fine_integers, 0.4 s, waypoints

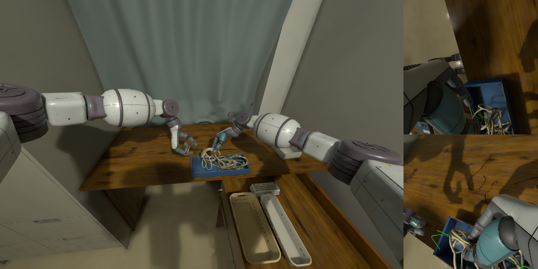R 758 -69 216, -68 52 -52, 72 37 -58, 0, tips 22 46 154, 27 64 155, 9 56 79. L 736 52 254, 8 -79 -61, 57 -47 68, 15, tips 21 -33 153, 23 -83 155, 9 -54 92. Base. Head 0 36. Camera 174 0 750, 81 0 -58, 0 -100 0
75772,-6939,21590,-13649,-16175,615,0,2191,4567,15361,2656,6388,15486,859,5588,7864,73566,5212,25443,21206,7080,-2404,1470,2143,-3349,15314,2285,-8287,15452,892,-5432,9240,0,0,0,17,6205

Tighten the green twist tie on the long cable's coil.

75807,-6956,21711,-13648,-16190,599,0,2291,6205,14786,2816,4873,14887,862,5591,7854,73544,5675,25799,22272,1275,520,1431,2143,-3334,15319,2291,-8294,15449,890,-5439,9258,10,6,4,17,6198
